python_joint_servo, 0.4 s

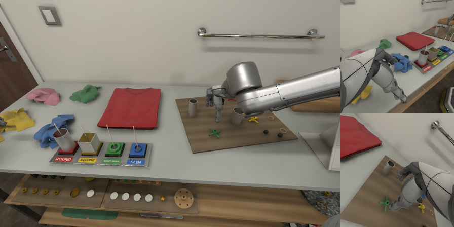R joints 95 87 -110 136 45 -59 96, 576 -318 130, 1 0 -100, 98 -18 1, 79, tips 11 3 134, 26 98 135, 7 98 136, -11 43 71. L joints 42 64 -7 70 103 -92 -14, 639 490 147, -26 -43 -87, -85 53 0, 104, tips 9 10 133, 25 -112 135, 7 -113 135, -11 -113 131. Torso joints 628. Base. Head -15 40. Camera 137 -21 537, 74 -20 -64, -26 -97 0
right.servo_j([1.667, 1.513, -1.920, 2.370, 0.777, -1.037, 1.682])
right.gripper.move(0.079)
right.move_thumb(0.011, 0.003, 0.134)
right.move_index(0.026, 0.098, 0.135)
right.move_middle(0.007, 0.098, 0.136)
right.move_ring(-0.011, 0.043, 0.071)
left.servo_j([0.728, 1.116, -0.125, 1.225, 1.805, -1.613, -0.251])
left.gripper.move(0.104)
left.move_thumb(0.009, 0.010, 0.133)
left.move_index(0.025, -0.112, 0.135)
left.move_middle(0.007, -0.113, 0.135)
left.move_ring(-0.011, -0.113, 0.131)
torso.move(0.628)
base.move(0.000, 0.000, 0.000)
head.move(-0.260, 0.695)

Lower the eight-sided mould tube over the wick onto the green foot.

right.servo_j([1.615, 1.648, -1.963, 2.207, 0.802, -0.805, 1.442])
right.move_index(0.026, 0.099, 0.135)
left.servo_j([0.729, 1.115, -0.125, 1.224, 1.804, -1.613, -0.251])
